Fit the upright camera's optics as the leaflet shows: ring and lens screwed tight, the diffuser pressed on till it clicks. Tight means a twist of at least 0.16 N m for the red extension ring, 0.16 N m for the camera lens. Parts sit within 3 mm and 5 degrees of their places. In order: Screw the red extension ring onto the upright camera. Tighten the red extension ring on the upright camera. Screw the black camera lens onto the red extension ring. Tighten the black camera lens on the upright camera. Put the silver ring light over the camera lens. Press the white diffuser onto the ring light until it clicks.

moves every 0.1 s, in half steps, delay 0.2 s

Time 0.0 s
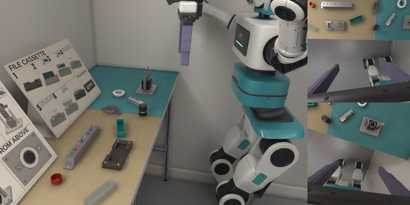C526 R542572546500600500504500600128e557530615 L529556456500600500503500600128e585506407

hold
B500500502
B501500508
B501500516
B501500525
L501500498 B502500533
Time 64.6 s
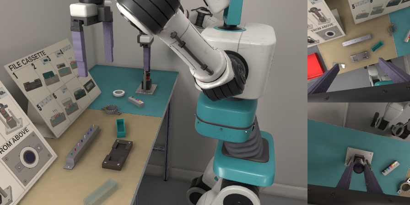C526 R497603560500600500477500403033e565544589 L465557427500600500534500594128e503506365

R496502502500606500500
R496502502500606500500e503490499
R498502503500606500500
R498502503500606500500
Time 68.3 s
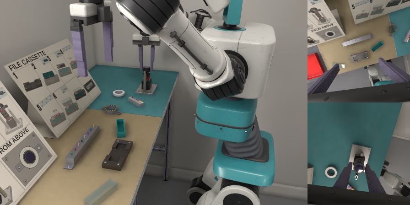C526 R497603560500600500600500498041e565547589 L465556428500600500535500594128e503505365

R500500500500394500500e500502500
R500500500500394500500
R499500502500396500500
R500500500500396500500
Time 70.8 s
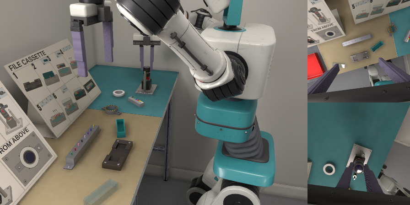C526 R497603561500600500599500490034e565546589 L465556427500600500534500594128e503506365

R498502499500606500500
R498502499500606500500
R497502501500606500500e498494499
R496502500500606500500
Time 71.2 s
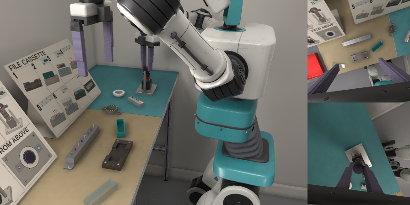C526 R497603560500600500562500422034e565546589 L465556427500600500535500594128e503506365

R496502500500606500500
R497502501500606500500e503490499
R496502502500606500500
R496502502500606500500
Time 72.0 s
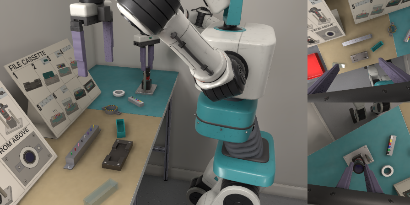C526 R497603560500600500420500441034e565544589 L465556427500600500534500594128e503506365

R498502503502606501500e503490499
R498502503500606500500
R498502503500606500500
R498502503500602500510
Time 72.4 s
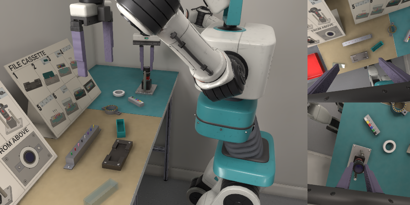C526 R497603560500600500401500517034e566543589 L465557427500600500534500594128e503506365

R500502504500572500507
R500502504501536498500
R501502503501514498500
R500502500500504500500
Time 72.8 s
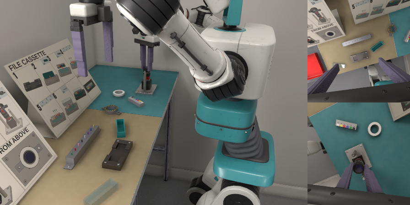C526 R496603560500600499430500571034e566543589 L465556427500600500534500594128e503506365

hold
hold
hold
hold
R500500500500456500500
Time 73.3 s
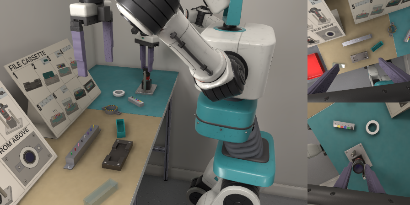C526 R497604560500600500432500574041e566543589 L465556427500600500535500594128e503506365

R500500500500410500500
R499500502500394500500e500498500
R499500502500394500500
R500498500499394502500
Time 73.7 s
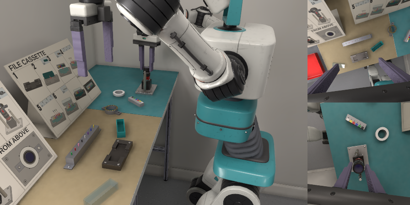C526 R497604560501600500408501539041e565543589 L465556427500600500535500594128e503506365

R501500498499394502500
R500500500500396500500
R500500500500396500500
R498500499500394500500e500500500
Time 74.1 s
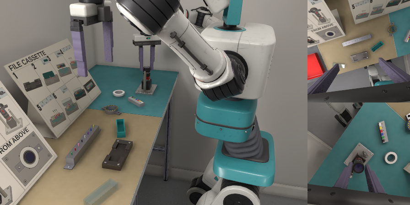C526 R497604560500600500408500460041e566544589 L465556428500600500534500594128e503506365

R500500500500394500500
R500500500500394500500
R500500500500394500500
R500500500500394500500
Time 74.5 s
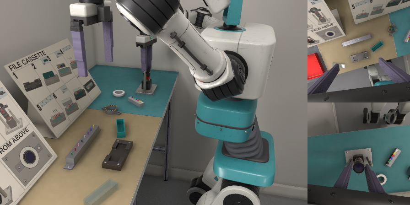C526 R496604560500600500465500406041e565545589 L465556427500600500534500594128e503506365

R500500500499394502500e500500500
R500500500499394502500
R500500500500396500500
R500502500500396500500
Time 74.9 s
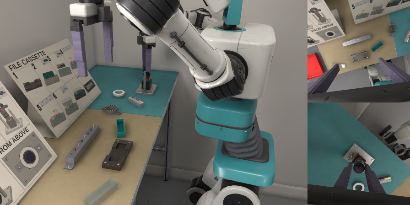C526 R496604560500600500543500410041e565546589 L465556428500600500535500594128e503506365

R500500500500394500500
R502500501500394500500e498498499
R500500500500394500500
R500500500500394500500
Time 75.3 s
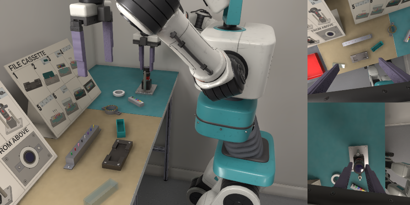C526 R497604560500600500595500468041e565547589 L465556428500600500534500594128e503506365

R500500500500394500500
R500500500500394500500
R500500500500396500500
R500500500500396500500e498498499
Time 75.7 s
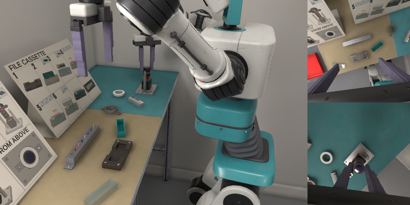C526 R496604560500600500589500546041e565547589 L465556428500600500534500594128e503506365

R500500500500394500500
R500500500500394500500
R500500500500400500460
R500500500502430501500
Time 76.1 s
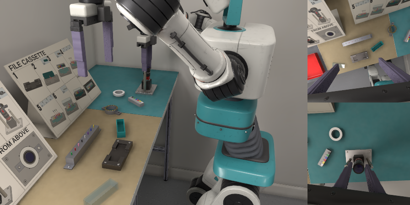C526 R497604560500600499529501596041e565548589 L465556427500600500534500594128e503506365

R500500500502464501500
R500500500500486500500
hold
hold
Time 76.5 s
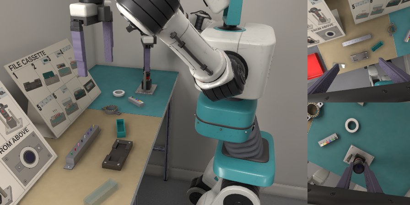C526 R497604560500600500484500599034e565549589 L465556427500600500534500594128e503506365

R499500502500500500500
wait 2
R499500502500544500500e498494499
R499500502500590500500
R499500502500606500500
R499500502500606500500
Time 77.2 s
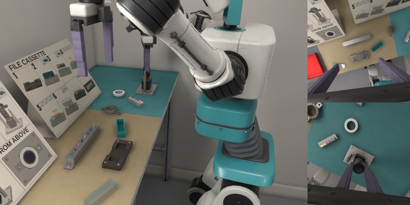C526 R497604560500600500496500600034e565548589 L465556427500600500535500594128e503506365

R500500500500606500500e504490500
R500500500500606500500
R500500500500606500500
R500500500500606500500
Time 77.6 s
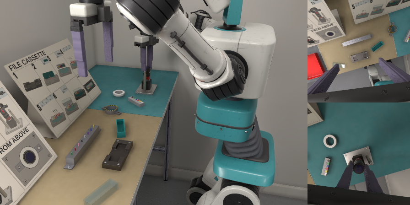C526 R497604560500600500569500572034e565547589 L465557427500600500534500594128e503506365

R500500500500606500500
R498500499500606500500
R498500499500606500500
R497500501500606500500e500494500
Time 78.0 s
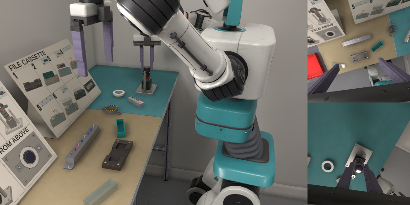C526 R497604560500600500600500500034e565547589 L465556427500600500534500594128e503506365

R497500501500606500500
R497500501500606500500
R497500501500606500500e504490500
R497500501500606500500
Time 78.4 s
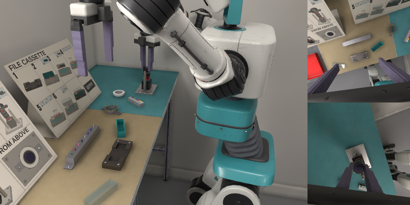C526 R497604560501600500570500428034e565546589 L465556428500600500535500594128e503505365

R497502501500606500500
R497502501500606500500
R497502501500606500500
R496502502500606500500
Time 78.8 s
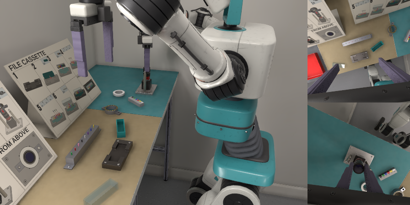C526 R497604560500600500497500400034e565545589 L465556427500600500534500594128e503506365

R496502502500606500500
R496502502502606501500e503490499
R496502502500606500500
R498502503500606500500
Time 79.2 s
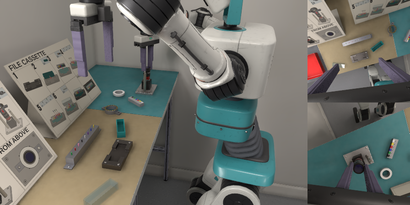C526 R497604560500600500426500433034e565545589 L465556427500600500534500594128e503506365

R498502503502606501500
R498502503501606498500
R498502503501606498500
R498502503500600500510e503490499
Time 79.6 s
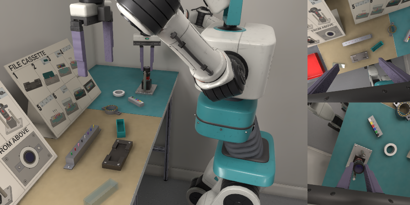C526 R497604560500600500400500507034e566544589 L465556427500600500534500594128e503506365

R499502502500572500507
R499502502501538498500
R499502502501514498500
hold
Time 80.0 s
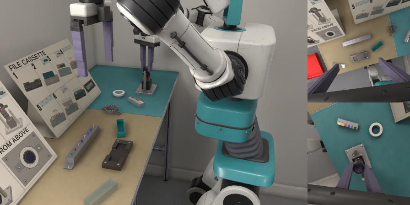C526 R497604560500600500428500569034e566542589 L465556427500600500535500594128e503506365

hold
hold
hold
R500500500500456500500
R500500500500412500500
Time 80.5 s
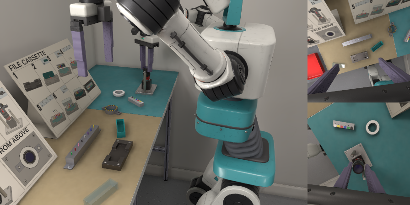C526 R496604560500600500432500574041e565542589 L465556427500600500534500594128e503506365

R500500500500396500500
R500500500500394500500
R500498500500394500500
R502500501500394500500e502502501
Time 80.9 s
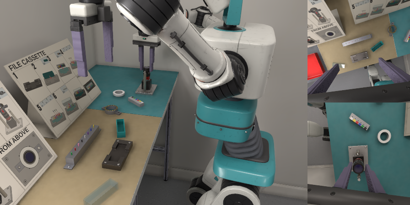C526 R496604560500600500405500530041e565543589 L465556427500600500534500594128e503506365

R500500500500394500500
R500500500500394500500
R500500500500394500500
R500500500500394500500e500500500
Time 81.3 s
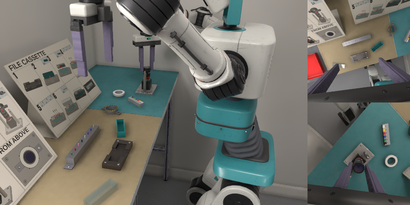C526 R497604560500600500413500452041e565544589 L465556428500600500535500594128e503506365

R500500500498394499500
R500500500498394499500
R500500500499396502500
R500500500499396502500
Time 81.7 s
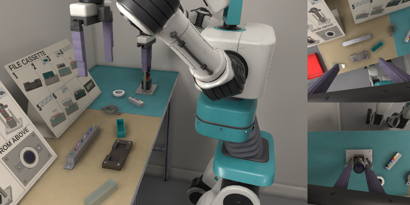C526 R497604560500600500474500403041e565545589 L465556427500600500534500594128e503506365

R500500500500394500500e498498499
R500500500500394500500
R500498500500394500500
R500500500500394500500
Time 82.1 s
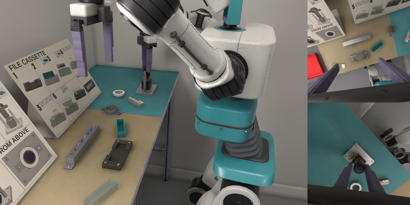C526 R497604560500600500552500414041e565546589 L465556428500600500534500594128e503506365

R500500500500394500500
R500500500500394500500
R500500500500394500500e498498499
R500500500500396500500
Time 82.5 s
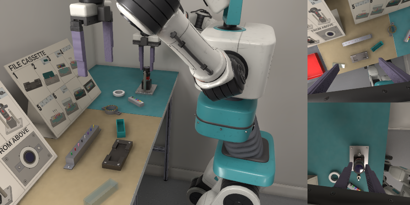C526 R497604560500600500598500478041e565547589 L465556427500600500534500594128e503506365

R498498499500396500500
R500500500500394500500
R500500500500394500500
R502500501500394500500e500498500
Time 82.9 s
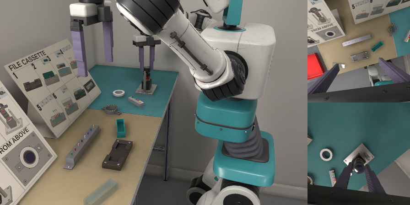C526 R496604560500600500584500554041e565548589 L465556427500600500534500594128e503506365

R500500500500394500500
R500500500500400500460
R500500500500430500500
R499500502500464500500
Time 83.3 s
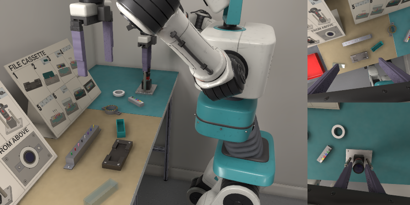C526 R497604560500600500519500598041e565548589 L465556428500600500535500594128e503505365

R500500500500486500500
hold
hold
hold
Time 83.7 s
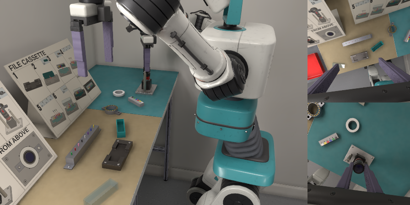C526 R497604560500600499484501599033e565549589 L465556427500600500534500594128e503506365

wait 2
R499500502502546501500
R499500502502590501500
R499500502500606500500e498494499
R499500502500608500500
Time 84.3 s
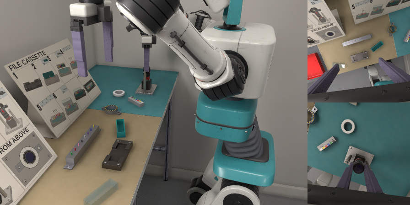C526 R497604560500600500507500600033e565549589 L465556427500600500534500594128e503506365

R500500500500608500500
R500500500500606500500
R500500500500606500500e503490499
R500500500500608500500
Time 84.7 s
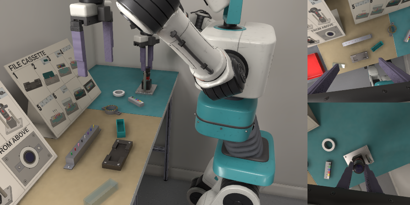C526 R497604560500600500577500563033e565548589 L465557427500600500535500594128e503505364

R500500500500608500500
R498500499500606500500
R498500499500606500500
R498500499500608500500
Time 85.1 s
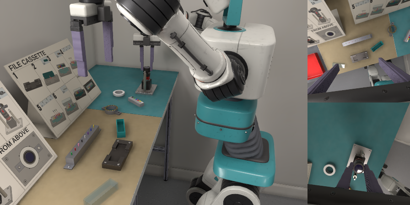C526 R497604560500600500599500487033e565547589 L465556427500600500534500594128e503506365

R497500501500608500500e498494499
R497500501500608500500
R497500501500608500500
R497500501500608500500e498494499
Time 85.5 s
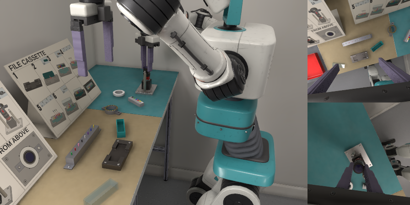C526 R497604560500600500559500419033e565546589 L465556428500600500535500594128e503506365

R497500501500608500500
R497500501500608500500
R497500501500606500500
R496500502500606500500e503490499
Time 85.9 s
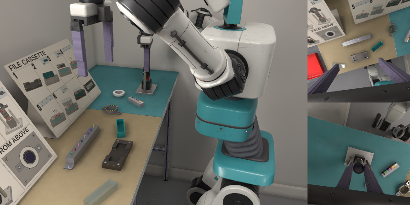C526 R497604560500600500481500402033e565545589 L465556427500600500535500594128e503505364

R496500502500608500500
R496500502500608500500
R496500502500608500500
R498500503500608500500
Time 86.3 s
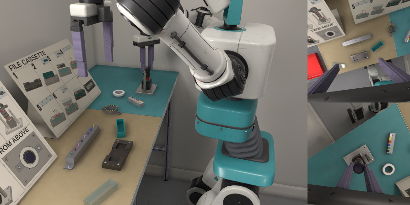C526 R497604560501600500416501446033e565544589 L465556427500600500534500594128e503506365

R498500503502610501500
R499500502500612500500e503490499
R498500499500612500500
R498500499500606500500
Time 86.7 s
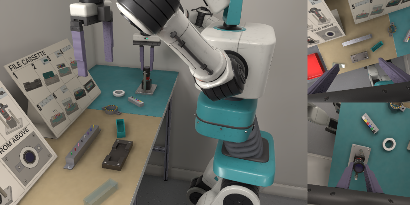C526 R497604561500600500402500522034e566544589 L465556428500600500535500594128e503506365

R497500501500566500500
R497500501500526500500
hold
hold
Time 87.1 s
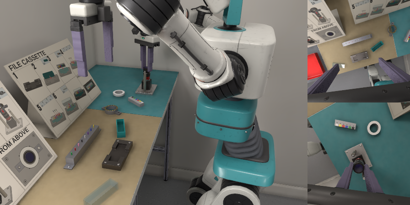C526 R497604560500600500431500572034e566543589 L465556427500600500534500594128e503506365

R499500502500504500510
R499500502500504500507
hold
hold
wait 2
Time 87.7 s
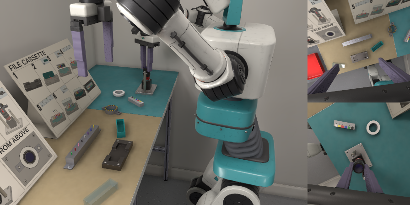C526 R497604560500600500432500573041e566542589 L465556427500600500534500594128e503506365

R500496500
R500472500
R498448496500496500535
R488444477500480500500
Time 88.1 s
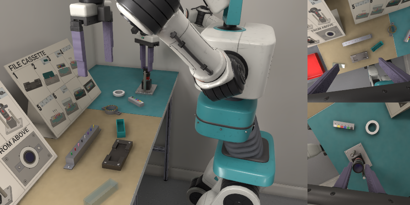C526 R497603561500600500433501574041e566542589 L465556428500600500535500594128e503506365

R473458455500462500500
R460490433500444500500
R452518419500430500500
R450534414500424500500e429502459
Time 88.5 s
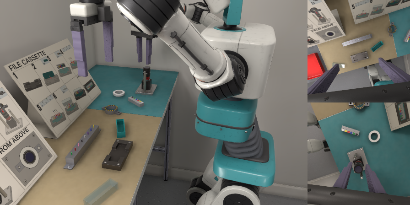C526 R492592554500600500419500559053e561538586 L465556427500600500534500594128e503506365

R448536413500424500500
R448534413499426502500
R448534413499426502500
R449534416499426502500
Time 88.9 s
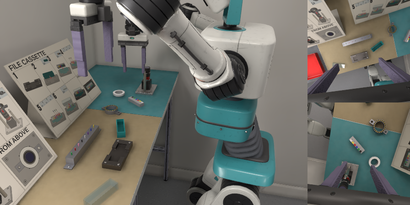C526 R481599535501600500400501505076e545539577 L465556427500600500534500594128e503506365

R447534415499426502500
R447534415499426502500
R449534416499426502500
R456534424499434502500
